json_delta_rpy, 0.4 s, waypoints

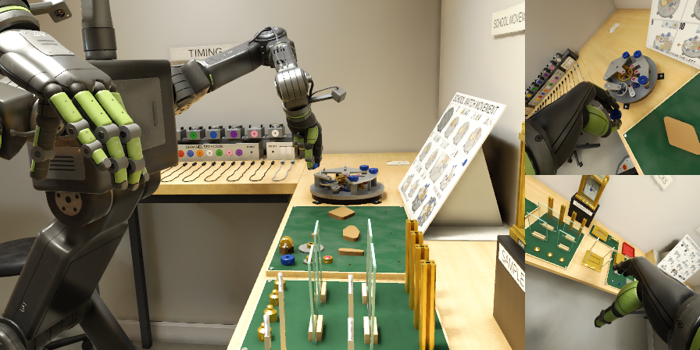R 350 -458 254, 0 0 -100, 100 0 0, 96, tips 15 -12 123, 21 106 124, 4 106 125, -13 107 122, -28 104 102. L 364 316 108, 0 -1 -100, 2 -100 1, 17, tips 15 -31 124, 24 -62 126, 7 -62 125, -11 -42 56, -22 -42 51. Base. Camera 683 -835 344, -36 91 -21, 93 35 -5

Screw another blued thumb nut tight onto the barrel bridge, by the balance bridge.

{"right": {"position": {"x": -0.1, "y": 0.7, "z": 0.3}, "rotation": {"roll": -0.1, "pitch": 0.0, "yaw": 0.0}}, "left": {"position": {"x": -9.6, "y": 124.3, "z": -2.0}, "rotation": {"roll": 0.4, "pitch": -0.1, "yaw": 13.8}, "grip": 0.02, "thumb": {"thumb_x": 1.0, "thumb_y": -9.6, "thumb_z": -2.7}, "index": {"index_x": -1.0, "index_y": 5.9, "index_z": -1.8}, "middle": {"middle_x": -0.1, "middle_y": 3.9, "middle_z": -1.3}, "ring": {"ring_x": -0.2, "ring_y": -0.2, "ring_z": -0.1}, "little": {"little_x": 0.4, "little_y": 0.0, "little_z": -0.2}}, "base": {"forward": 0.0, "left": 0.1, "turn_left": 0.0}}
